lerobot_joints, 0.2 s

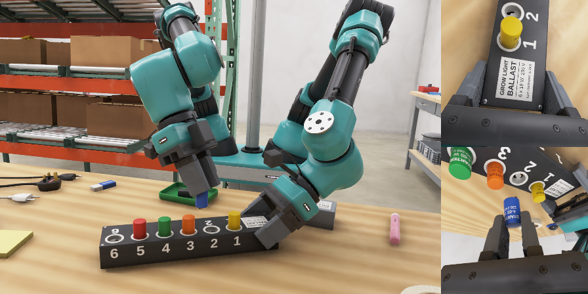R joints -21 59 59 6 50 -56, 792 49 125, 16 48 -86, -95 32 0, 20. L joints 1 49 84 52 34 72, 727 135 30, 37 -69 -62, -88 -48 0, 70. Camera 1307 206 322, -94 -24 -24, -25 97 3
{"right_j1.pos": -20.5, "right_j2.pos": 59.0, "right_j3.pos": 58.8, "right_j4.pos": 6.4, "right_j5.pos": 50.4, "right_j6.pos": -56.3, "right_grip.pos": 21, "left_j1.pos": 1.1, "left_j2.pos": 49.2, "left_j3.pos": 84.5, "left_j4.pos": 52.2, "left_j5.pos": 33.9, "left_j6.pos": 71.9, "left_grip.pos": 74}

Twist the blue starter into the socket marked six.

{"right_j1.pos": -17.2, "right_j2.pos": 60.1, "right_j3.pos": 53.5, "right_j4.pos": 6.6, "right_j5.pos": 54.5, "right_j6.pos": -58.6, "right_grip.pos": 9, "left_j1.pos": 1.1, "left_j2.pos": 49.2, "left_j3.pos": 84.4, "left_j4.pos": 52.0, "left_j5.pos": 34.0, "left_j6.pos": 72.7, "left_grip.pos": 59}
